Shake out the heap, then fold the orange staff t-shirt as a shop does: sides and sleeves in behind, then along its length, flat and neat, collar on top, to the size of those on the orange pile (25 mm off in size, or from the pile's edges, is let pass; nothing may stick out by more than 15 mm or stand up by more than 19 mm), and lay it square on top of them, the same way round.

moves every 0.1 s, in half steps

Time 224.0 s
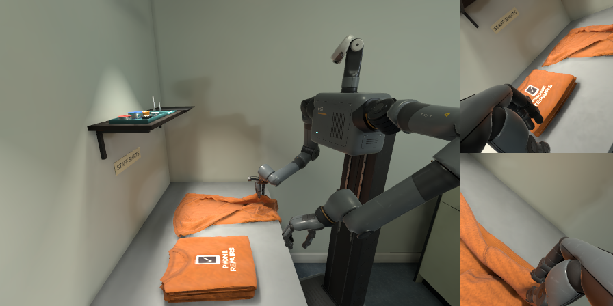C517 R548660549500600500497500600000t516535624i524550625m506551625r487547621e627595564 L563629405492600503593509465028t517476624i526431625m506431625r485431621e645524363

R500500523
R501510509
R501520502
R499528498e491500501
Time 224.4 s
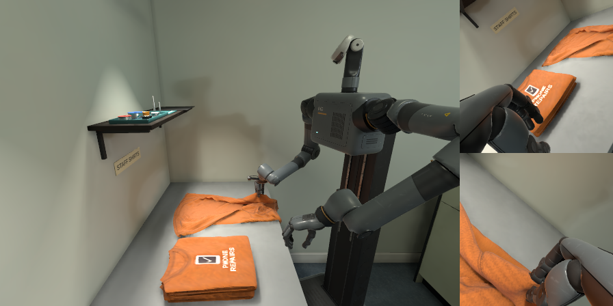C517 R548662552500600500497500600000t516535624i524550625m506551625r487547621e628595565 L563629405492600503593509465028t517476624i526431625m506431625r485431621e645524363

R500528496
R500522496
R501514497
hold
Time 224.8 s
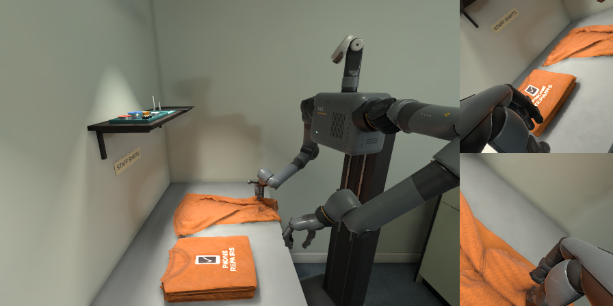C517 R548666552500600500497500600000t516535624i524550625m506551625r487547621e626595565 L563629405492600503593509465028t517476624i526431625m506431625r485431621e645524363

hold
hold
R500486507
R500470516
